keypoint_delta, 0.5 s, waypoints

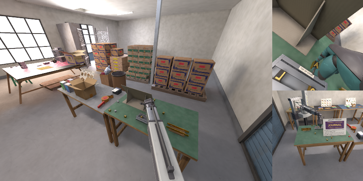R 155 711 739, -2 100 -3, 53 4 85, 4, tips 15 29 122, 16 64 122, 7 32 76, -8 29 69, -17 30 59. Base. Camera 786, 0 51 86, 100 0 0

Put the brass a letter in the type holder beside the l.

R426513473495497494490499486t501514496i502486497m500499496r500499496l500501499 B500500500
